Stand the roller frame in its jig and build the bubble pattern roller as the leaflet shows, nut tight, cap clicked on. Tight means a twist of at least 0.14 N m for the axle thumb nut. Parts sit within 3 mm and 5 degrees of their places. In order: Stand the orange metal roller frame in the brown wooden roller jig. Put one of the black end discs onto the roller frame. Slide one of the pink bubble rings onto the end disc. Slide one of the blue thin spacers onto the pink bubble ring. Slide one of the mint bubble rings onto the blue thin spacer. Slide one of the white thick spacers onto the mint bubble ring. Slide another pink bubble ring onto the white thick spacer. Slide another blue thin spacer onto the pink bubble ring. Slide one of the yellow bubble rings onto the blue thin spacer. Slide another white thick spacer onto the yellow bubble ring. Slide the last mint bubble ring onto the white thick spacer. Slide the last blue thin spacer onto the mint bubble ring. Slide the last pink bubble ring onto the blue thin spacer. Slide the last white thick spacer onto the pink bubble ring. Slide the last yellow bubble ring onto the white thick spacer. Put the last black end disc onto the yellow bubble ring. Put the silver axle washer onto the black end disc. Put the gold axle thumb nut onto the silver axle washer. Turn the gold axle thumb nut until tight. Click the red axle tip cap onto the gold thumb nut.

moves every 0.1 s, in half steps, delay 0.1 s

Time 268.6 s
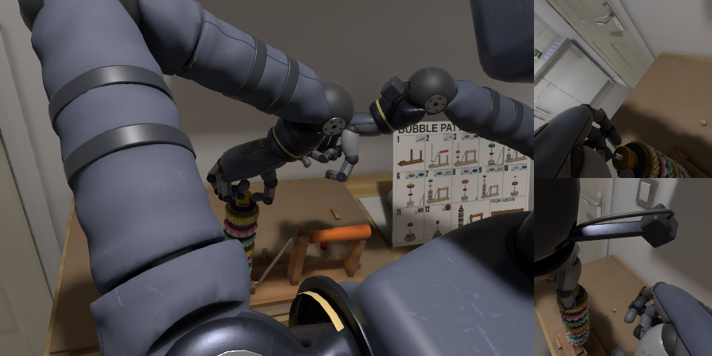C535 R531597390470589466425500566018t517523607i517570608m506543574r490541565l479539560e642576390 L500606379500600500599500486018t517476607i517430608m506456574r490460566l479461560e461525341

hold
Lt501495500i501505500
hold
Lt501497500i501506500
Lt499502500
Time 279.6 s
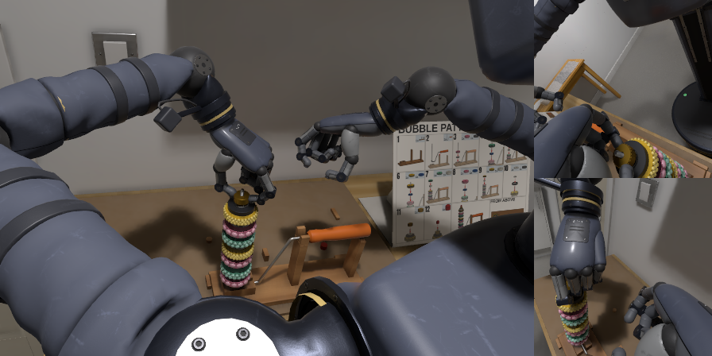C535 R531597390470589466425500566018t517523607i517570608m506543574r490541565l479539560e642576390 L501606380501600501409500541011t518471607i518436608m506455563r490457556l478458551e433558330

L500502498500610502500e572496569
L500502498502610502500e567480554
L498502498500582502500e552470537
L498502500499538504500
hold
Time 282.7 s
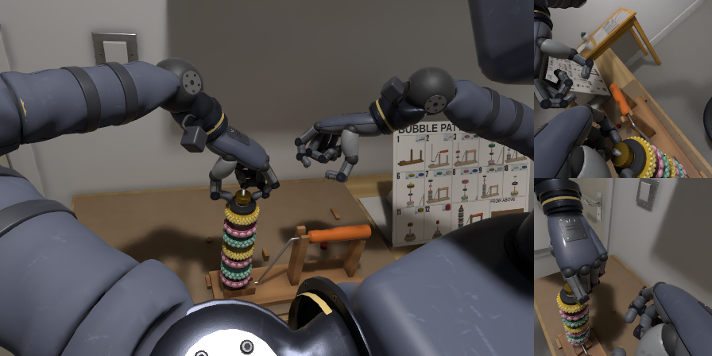C535 R531597390470589466425500566018t517523607i517570608m506543574r490541565l479539560e642576390 L500606380499600499404499472018t517476607i517430608m506456574r490459565l479461560e426549316

L500498500502428500500
L500500498500434500500
L498500498500434500500e518454493
L498500498500432500500e507486504
L498500498500430500500e507502516
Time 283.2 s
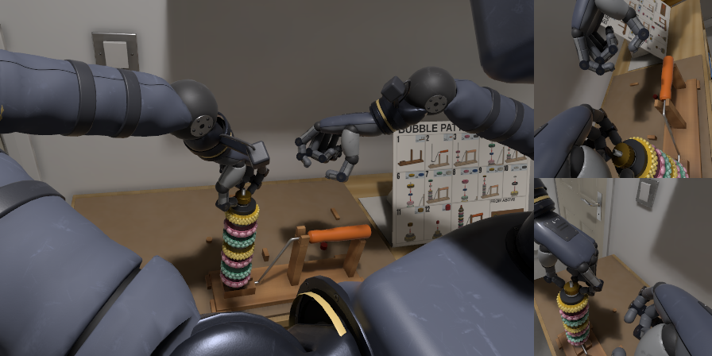C535 R531596390470589466425500566018t517523607i517570608m506543574r490541565l479539560e642576390 L500606380500600500443500418018t517476607i517430608m506456574r490460566l479461560e429533310

L498498500500426500500
L500498502502418500500
L502498500502408500500
L502500498500398500500e571462575
L500500498500392502500
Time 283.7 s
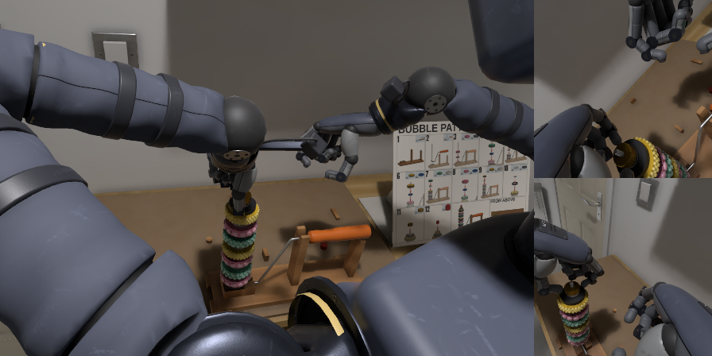C535 R531596390470589466425500566018t517523607i517570608m506543574r490541565l479539560e642576390 L500606380500600500511500401018t517476607i517430608m506456574r490460566l479461560e435531318

L500500498500390502500e594468580
L503500496498390502500
L503500496498390502500
L503500496498392502500e571502553
L502500498498426502500
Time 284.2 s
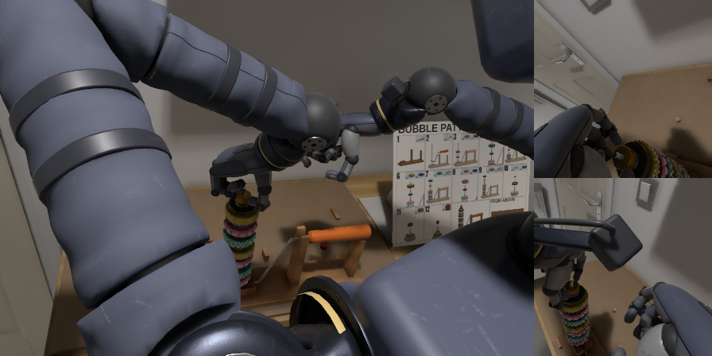C535 R531597390470589466425500566018t517523607i517570608m506543574r490541565l479539560e642576390 L500606379500600501589500454018t517476607i517430608m506456574r490460566l479461560e456525337

L502500498498468502500
hold
hold
hold
hold
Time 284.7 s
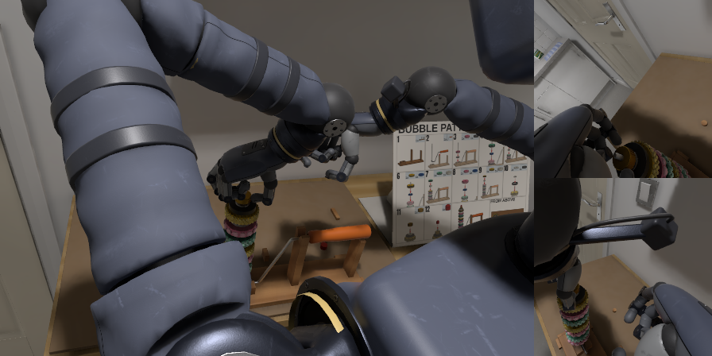C535 R531596390470589466425500566018t517523607i517570608m506543574r490541565l479539560e642576390 L500606379499600500599501486018t517476607i517430608m506456574r490460566l479461560e462525342

Lt501495500i501506500
hold
Li501506500
Lt499501499i500501499
Lt500496498i501505497m500500498r500500498l500500498
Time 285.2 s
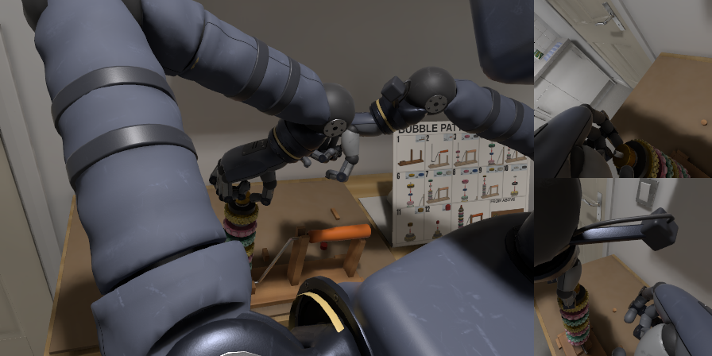C535 R531596390470589466425500566018t517523607i517570608m506543574r490541565l479539560e642576390 L500606379499600500599501486012t518473607i518435608m506456574r490460566l479461560e462525342

Lt500491496i501509495m500500497r500500497l501500497
L498500500500516498500t501488495i502510495m500500497r500500497
L498500500500558498500m500500497r500500497l501499497
L496500501500592500500t501487495i502512495m500500497r500500497e443494458
L496500499500606500500m500500497r500500497l500500498
L498502502500608498500m500500497r500500497l500500498e417512434
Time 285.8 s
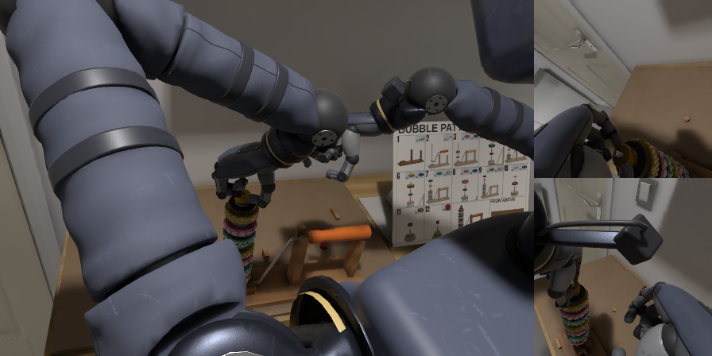C535 R531596390470589466425500566018t517523607i517570608m506543574r490541565l479539560e642576390 L500606379500600499587500451010t518472606i518436607m506456569r490460561l479460555e456524337

L500502502500610498500
L500502502500608500500m500500497r500499497l500499498e412534421
L500502502500604500500
L500502502500598498500m500500497l500499498e443530429
L500502502500586498500e462516443
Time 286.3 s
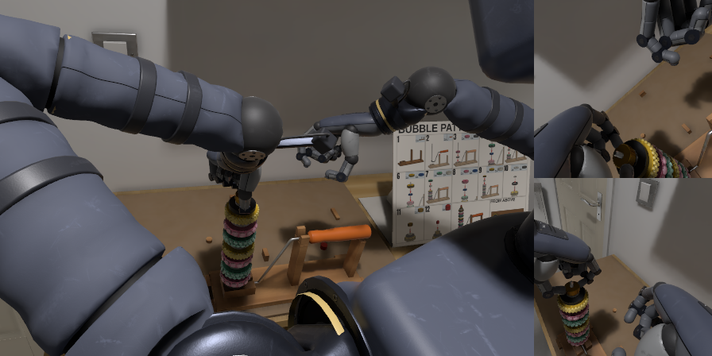C535 R531596390470589466425500566018t517523607i517570608m506543574r490541565l479539560e642576390 L500606380499600500508500400010t518471607i518436608m506456565r490459557l479460552e435531319

L500502500498576498500m500499498r499499499l500499499
L500502500498572498500
L500502502500570498500
L500502502500568498500r500498499e477564504
L502502502498568500500e475588515
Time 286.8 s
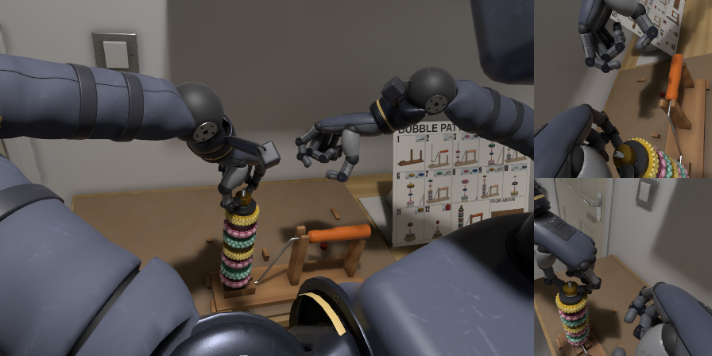C535 R531596390470589466425500566018t517523607i517570608m506543574r490541565l479539560e642576390 L500606380499600500440500420011t518471607i518436608m506455563r490458556l478459551e427536310

L502502502498576500500e484602529
L500502500498588500500e500592543
L500502498498598500500
L502502498498604500500
L504502499498608500500
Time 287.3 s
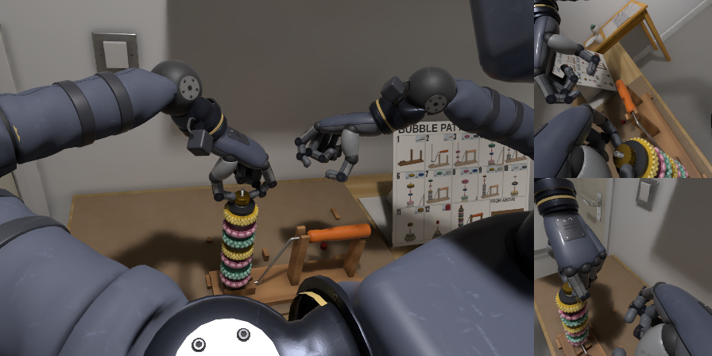C535 R531596390470589466425500566018t517523607i517570608m506543574r490541565l479539560e642576390 L500606380500600501402500481011t518471607i518436608m506455562r490457556l478458551e426558318

L504502499498610500500e557512583
L502502498498610500500
L500502498500610502500e570488577
L500502498500610502500
L500502498500610502500e570472559
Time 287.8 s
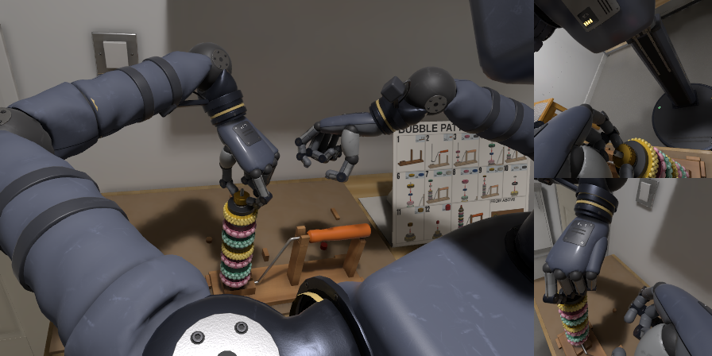C535 R531597390470589466425500566018t517523607i517570608m506543574r490541565l479539560e642576390 L501606380501600501430500572011t518471607i518436608m506455562r490457556l478458551e439561338

L500502498500586502500e555456540
L500502498499544504500
hold
hold
hold
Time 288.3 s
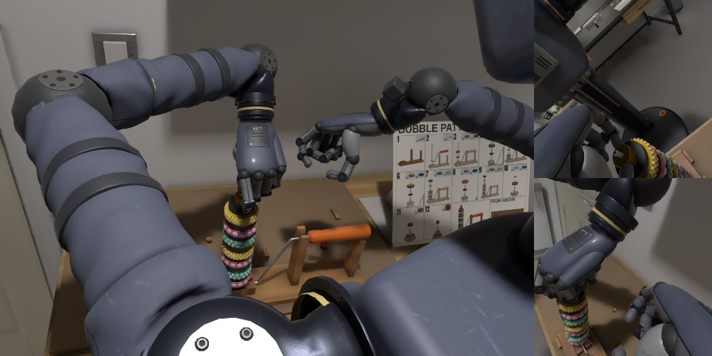C535 R532596390470589466425500566018t517523607i517570608m506543574r490541565l479539560e642576390 L502606379500600500483500599011t518471607i518436608m506455562r490457556l478458551e450555347

hold
hold
Lt500494497i501507497
Lt500500499i500501500
Lt500502500i500499500
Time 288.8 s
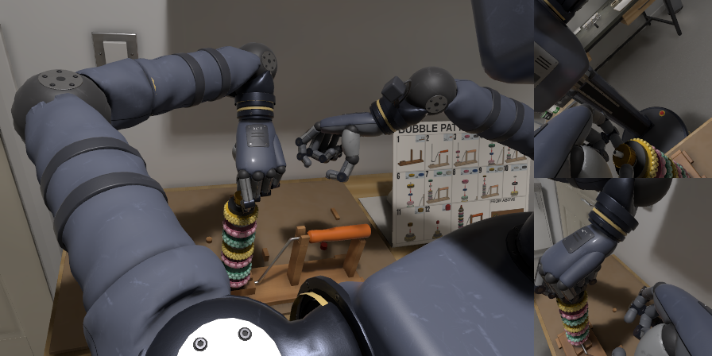C535 R531596390470589466425500566018t517523607i517570608m506543574r490541565l479539560e642576390 L502606379500600500483500598011t518471607i518436608m506455562r490457556l478458551e450555347

Lt500503501i500497500
Lt500504501i500496500
Lt500504501
Lt499502500i499497500m500500502r500501501l500501501
Lt499501499m500501506r500501502
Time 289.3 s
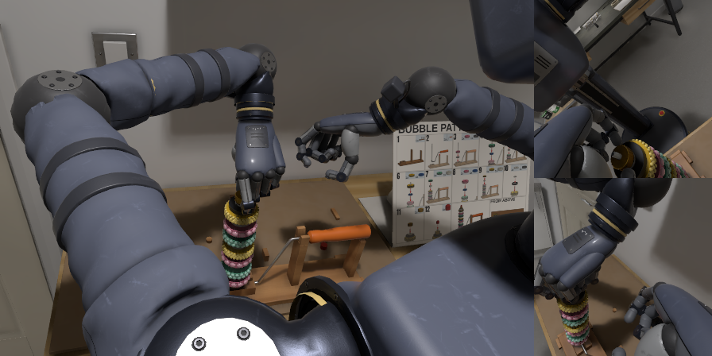C535 R531597390470589466425500566018t517523607i517570608m506543574r490541565l479539560e642576390 L501606379500600500482500598018t518476608i517431608m506455563r490457556l478458551e450555347

L500498502500476500500t499500499m500502507r500502506l501502505
L500500502500434500500m500501507r500501504l501501504e465500473
L498500502500404500500m500500506r500501507l501502504
L496500501500392500500r500501505l501501503e435500440
L498500500500390500500r500501503
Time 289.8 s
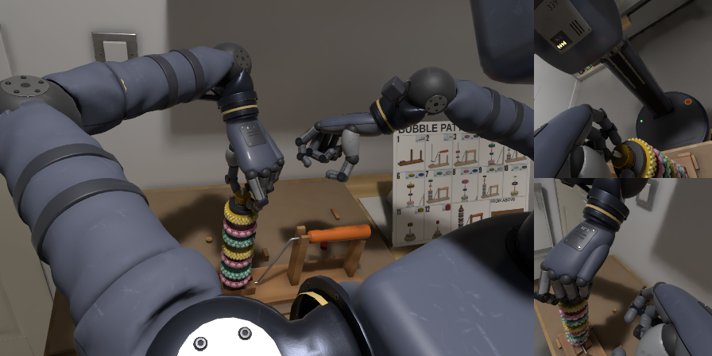C535 R531597390470589466425500566018t517523607i517570608m506543574r490541565l479539560e642576390 L501606380499600499437500578018t517477607i517430608m506457573r490459563l479461556e444555341

L498498500502390500500r500500502e434490422
L500498502502390498500l500500501e441480417
L498498502502390498500
L498500500502396498500e462468423
L498500498502404498500l500499501e480450437
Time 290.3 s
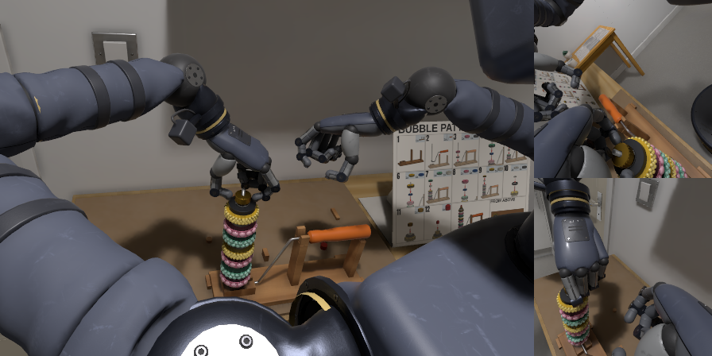C535 R531597390470589466425500566018t517523607i517570608m506543574r490541565l479539560e642576390 L500606380499600500401499489018t517477607i517430608m506457574r490460566l479462559e429552322

L500500498500412498500
L500498498500420500500
L500498500502428500500e513436476
L500498500502434500500
L498500498500434500500e513470498
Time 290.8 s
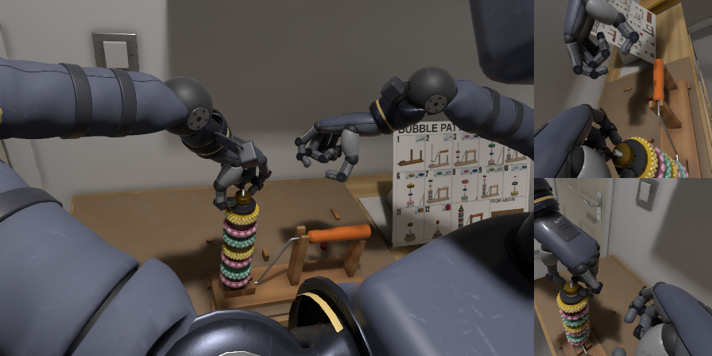C535 R531597390470589466425500566018t517523607i517570608m506543574r490541565l479539560e642576390 L500606380500600500434500425018t517477607i517430608m506457574r490460566l479461560e427538310

L498500498500430500500
L498500500500428500500
L500498500500422500500
L502500500500410500500
L500500500502400500500e564464570
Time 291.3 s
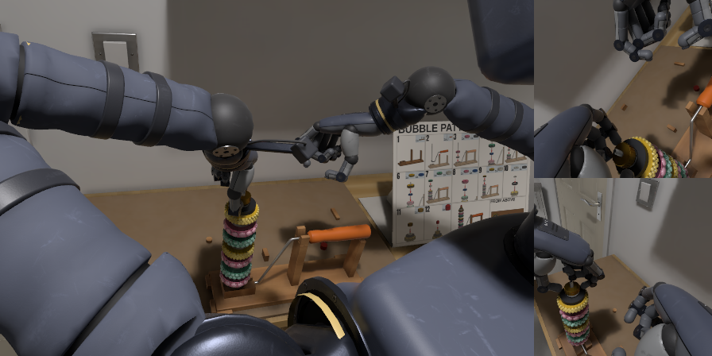C535 R531596390470589466425500566018t517523607i517570608m506543574r490541565l479539560e642576390 L499606380500600499495499400018t517477607i517430608m506457574r490460566l479461560e432531314

L500500498502394502500
L500498498500392502500e592466580
L503500496498390502500
L503500496498390502500e587488566
L503502496498390500500
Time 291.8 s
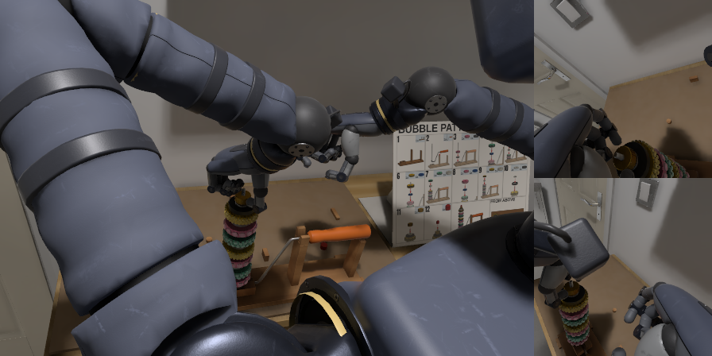C535 R531597390470589466425500566018t517523607i517570608m506543574r490541565l479539560e642576390 L500606379500600500579500439018t517477607i517430608m506457574r490460566l479461560e451523333

L503500496500410500500
L503500496498452502500
L500500498
hold
hold
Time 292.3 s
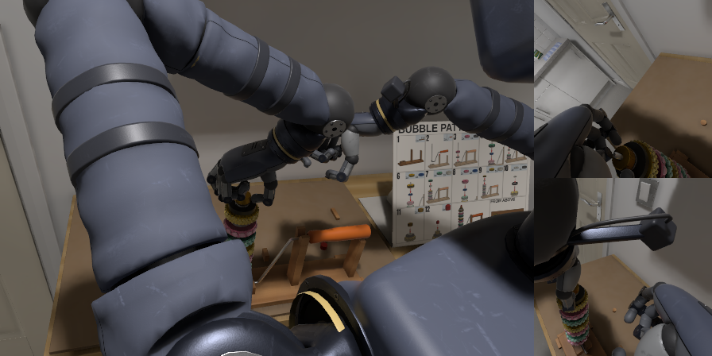C535 R531597390470589466425500566018t517523607i517570608m506543574r490541565l479539560e642576390 L500606379499600500599501486018t517477607i517430608m506457574r490460566l479461560e462524341

Lt501495500i501505500
hold
Li500505500
Lt499502500i500505500
Lt499499499i500503499r500500499l500500499
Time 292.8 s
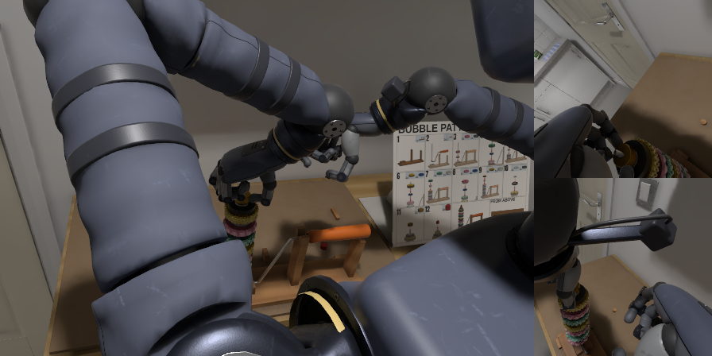C535 R531597390470589466425500566018t517523607i517570608m506543574r490541565l479539560e642576390 L500606379499600500599500486012t518473607i517435608m506457574r490460566l479461560e462524341

Lt500496498i501504497m500500497r500500497l501500497
L500500502500520500500
L498500502500560500500t501494498i501505498m500500497r500500497l501499497e469490473
L498500502500594498500m500500497r500500497l501500498
L498500500500608498500t500494498i501507498m500500497r500500497l500500498e426500442
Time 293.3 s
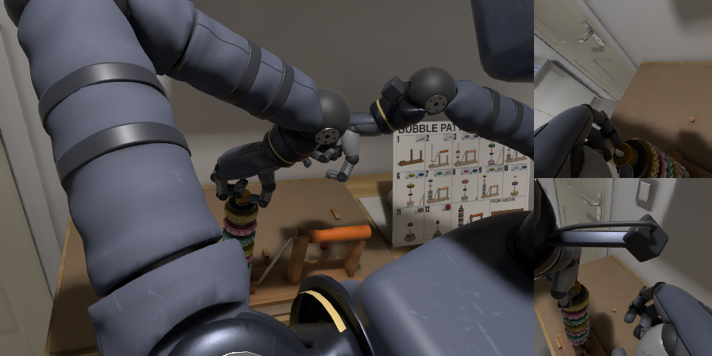C535 R531597391470589466425500566018t517523607i517570608m506543574r490541565l479539560e642576390 L500606379499600499591500458011t518472606i518436607m507457570r490460563l479460556e460523339

L498500500500610498500t500493498i502509497m500500497r500500497l500500498
L500500502500608500500t500492497i502510496m500500497r500500497l500500498e411524425
L502500502500606500500t500491496i502511495m500500497l500499498
L502502502500604500500t501489495i502512494m500500497r500499498l500499498e426536424
L502502500500598498500i502513494r500499498e446526434
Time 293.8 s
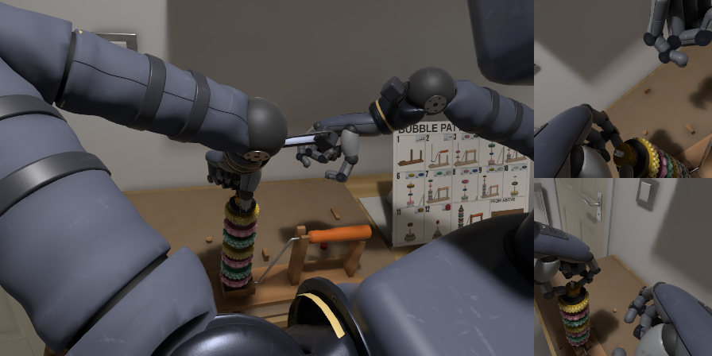C535 R531597390470589466425500566018t517523607i517570608m506543574r490541565l479539560e642576390 L500606380500600499515499401010t518471606i518436608m507457565r490460558l479460553e438528321

L502500500500584498500m500499498l500499499
L502502500500572500500r499499499l500499499e478512469
L502502502500568500500
L502500502500568500500e477546493
L502500502500568500500r500499499e471576504
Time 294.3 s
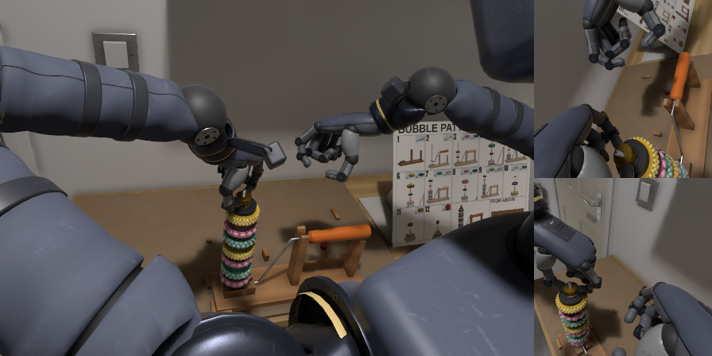C535 R531596390470589466425500566018t517523607i517570608m506543574r490541565l479539560e642576390 L500606380500600500446500416011t519471607i518436608m507456563r490458557l478458551e429533310

L502502500500570500500
L500502500500576500500
L502502500500582500500
L502502500498590500500
L502502498498600500500e529534567
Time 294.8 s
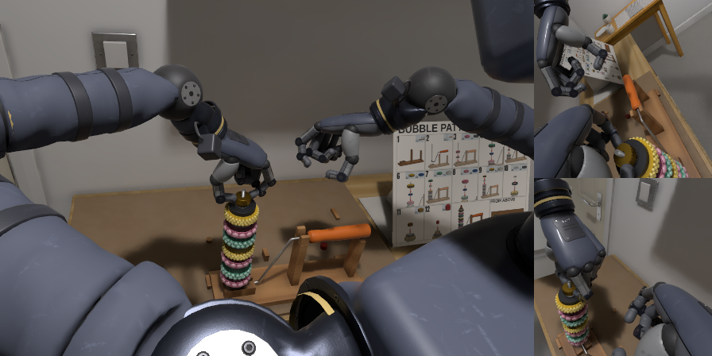C535 R531596390470589466425500566018t517523607i517570608m506543574r490541565l479539560e642576390 L501606380500600500405500469011t519471607i518436608m507456563r490458556l478458551e425549314

L502502498500608500500
L502502498500610500500
L502502498500610500500e561510582
L502502498500610502500
L500500498502610502500e568498569
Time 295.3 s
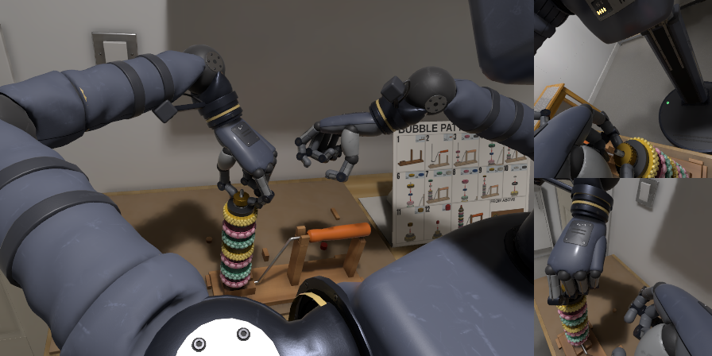C535 R531596390470589466425500566018t517523607i517570608m506543574r490541565l479539560e642576390 L501606380501600500421501561011t519471607i518436608m507456563r490458556l478458551e436556333

L498500498500610502500
L498500498500594502500e555484542
L500500498500552502500
hold
Lt499489494r500499500
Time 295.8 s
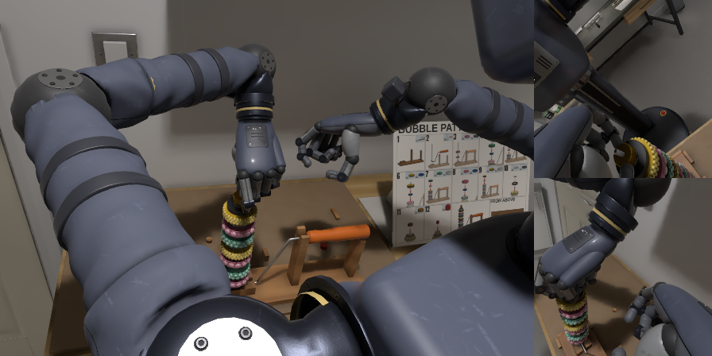C535 R532597390470589466425500566018t517523607i517570608m506543574r490541565l479539560e642576390 L502606379501600499482501598011t519471607i518436608m507456563r490458556l478458551e450555346

hold
hold
Lt499490496i502511494
L500500500t500496498i501505498
Lt500501500i500499500
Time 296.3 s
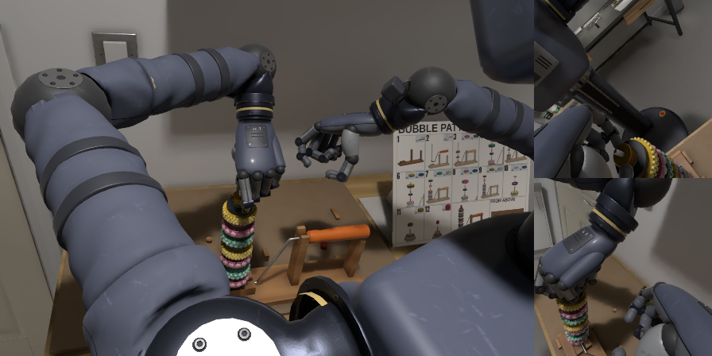C535 R531596390470589466425500566018t517523607i517570608m506543574r490541565l479539560e642576390 L501606379500600499482501598010t518471607i518436608m507456563r490457556l478458551e450555347

Lt501502500i500498500
Lt500504501i500497500
Lt500505501i500496500
Lt499505501i499496500m500501504r500502503l500501503
Lt499501499m500500506r500501503
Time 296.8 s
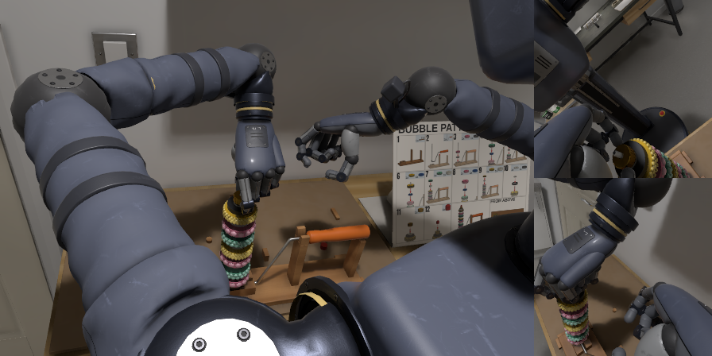C535 R531597390470589466425500566018t517523607i517570608m506543574r490541565l479539560e642576390 L501606379500600499482501598018t518476608i517432608m507456563r490457556l478458551e450555347

Lm500500506r500502506l501502506
L500500500500476500500i500500499m500500506
L500500502500446500500m500501505r500500504l500500503e472498478
L498500502502418500500r500500502l500500502
L498500502502402500500m500500502r500500502l500500502e441498447
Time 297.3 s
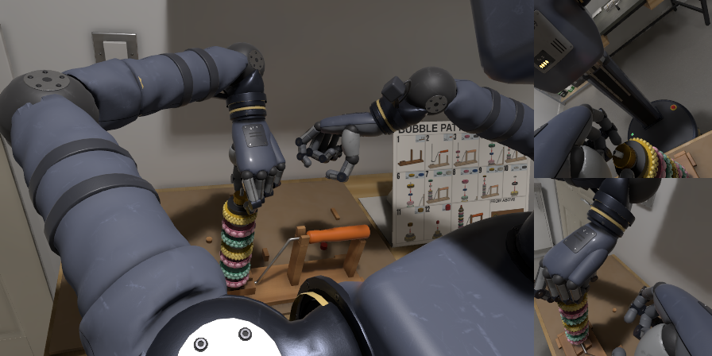C535 R531597390470589466425500566018t517523607i517570608m506543574r490541565l479539560e642576390 L501606380500600500458500591018t517476606i517430608m507457573r490459563l478460557e448555344

L498500500500396500500r500500502
L498498500500394498500r500500502e437492428
L500498502502392498500r500501501
L498498502502392500500e447478418
L498500500500394500500
